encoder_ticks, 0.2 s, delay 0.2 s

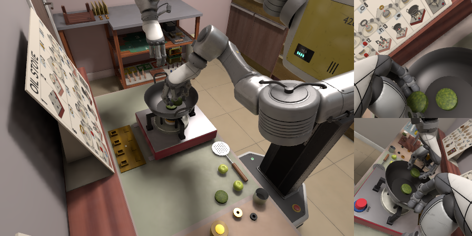R joints 77 96 -84 113 133 -53 -62, 512 -397 267, 0 0 -100, 19 98 0, 46, tips 14 20 134, 26 82 135, 7 82 135, -11 44 71. L joints 81 10 -82 106 43 -98 110, 532 -186 216, 0 0 -100, -100 2 0, 36, tips 14 -24 134, 26 -75 136, 7 -76 135, -11 -45 65. Torso joints 792. Base. Camera 799 350 699, -32 -64 -69, -90 44 1
2925,3144,1094,3337,3561,1441,1341,46,14,20,134,26,82,135,7,82,135,-11,44,71,2969,2161,1113,3251,2533,931,3295,36,14,-24,134,26,-75,136,7,-76,135,-11,-45,65,792,0,0,2048

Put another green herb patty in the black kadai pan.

2924,3144,1094,3336,3562,1442,1338,46,13,20,134,25,82,135,7,82,135,-11,44,71,2930,2146,1063,3219,2481,970,3310,21,12,-27,133,26,-74,135,7,-74,135,-11,-45,65,793,0,0,2048
